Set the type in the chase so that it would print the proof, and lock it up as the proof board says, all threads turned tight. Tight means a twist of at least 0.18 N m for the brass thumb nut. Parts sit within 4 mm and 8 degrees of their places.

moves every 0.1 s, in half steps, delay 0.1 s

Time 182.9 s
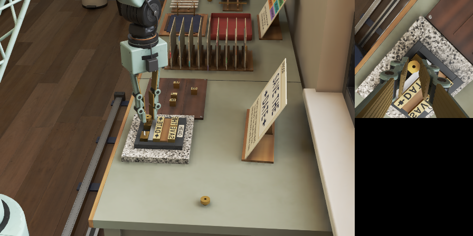C531 R476711616500600500594500535023e433530563

R500500500500582500500
R502500500500582500500
R502500500500580500500
R502500500500580500500
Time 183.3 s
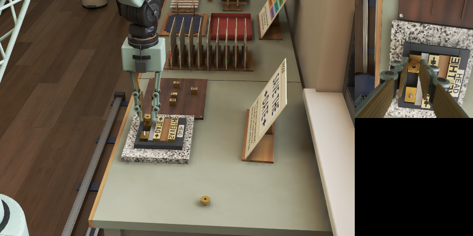C531 R476711616500600500597500474023e433530563

R502500500500582500500
R502500500500582500500
R502500500500580500500
R502500500500580500500
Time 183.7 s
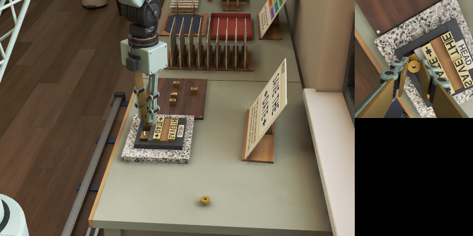C531 R476711616500600500564500423023e433530563

R502500500500582500500
R502500500500582498500
R502500500500580498500
R502500500500580500500
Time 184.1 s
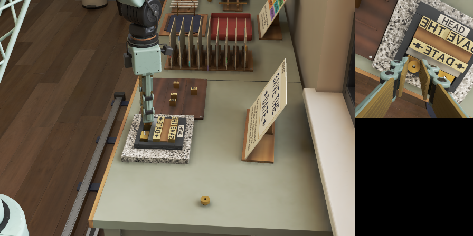C531 R476711616500600500499500400023e433530563

R502500500500582500500
R502500500500582500500
R502500498500580498500
R502500498500580500500
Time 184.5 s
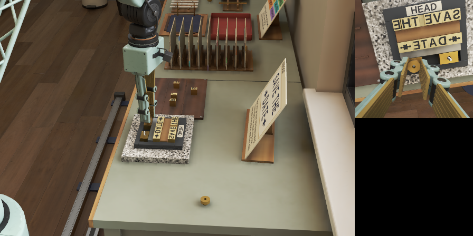C531 R476711617500600500448500415023e433530563

R502500498500582500500
R502500498500582500500
R502500498500580498500
R502500498500580498500
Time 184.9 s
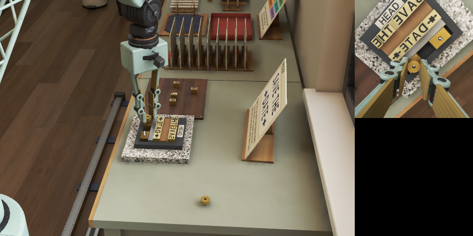C531 R476711617500600500408500461023e433530563

R502500498500580500500
R502500498500578500500
R502500498500558500500
R502500498498532500510
